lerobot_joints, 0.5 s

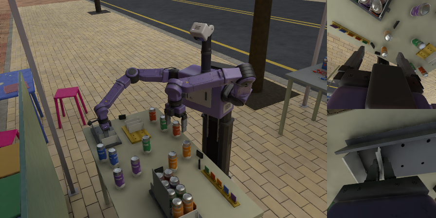R joints 102 54 51 70 86 78 8, 569 -441 39, 0 0 -100, -34 -94 0, 17. L joints 145 25 46 91 -11 -98 72, 503 139 331, 0 0 -100, 0 -100 0, 94. Torso joints 741. Base. Camera 1323 878 1057, -62 -62 -49, -68 73 -6
{"right_j1.pos": 102.0, "right_j2.pos": 53.5, "right_j3.pos": 50.9, "right_j4.pos": 69.7, "right_j5.pos": 86.3, "right_j6.pos": 77.7, "right_j7.pos": 7.6, "right_grip.pos": 18, "left_j1.pos": 145.3, "left_j2.pos": 24.9, "left_j3.pos": 46.4, "left_j4.pos": 90.7, "left_j5.pos": -11.4, "left_j6.pos": -97.6, "left_j7.pos": 71.8, "left_grip.pos": 100, "t1.pos": 741.1, "forward.pos": 0.0, "left.pos": 0.0, "turn_left.pos": 0.0}

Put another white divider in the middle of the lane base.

{"right_j1.pos": 110.7, "right_j2.pos": 55.4, "right_j3.pos": 49.5, "right_j4.pos": 73.0, "right_j5.pos": 83.9, "right_j6.pos": 85.6, "right_j7.pos": 5.5, "right_grip.pos": 18, "left_j1.pos": 145.3, "left_j2.pos": 24.8, "left_j3.pos": 46.4, "left_j4.pos": 90.6, "left_j5.pos": -11.5, "left_j6.pos": -97.6, "left_j7.pos": 71.8, "left_grip.pos": 100, "t1.pos": 741.1, "forward.pos": 0.0, "left.pos": 0.0, "turn_left.pos": 0.0}
